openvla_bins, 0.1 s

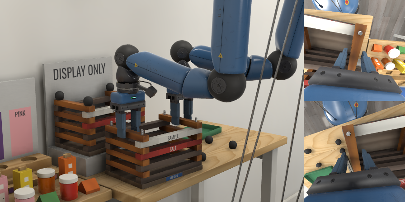R 98 62 1578, 1 98 19, -75 13 -65, 46. L -70 92 1430, 0 98 19, -75 13 -65, 43. Base. Camera 1323, -1 -98 -19

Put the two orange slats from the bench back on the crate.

128 128 128 128 128 128 124 128 128 128 128 128 128 129 128 128 128
